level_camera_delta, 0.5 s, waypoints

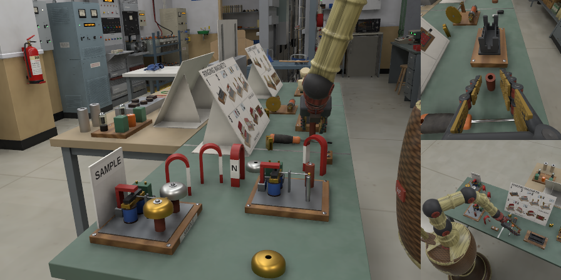R 338 356 1222, 17 64 75, 97 0 -23, 43. Base. Camera 400, -1 31 95, 100 5 0

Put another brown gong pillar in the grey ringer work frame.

R500501500500500500460 B500500500
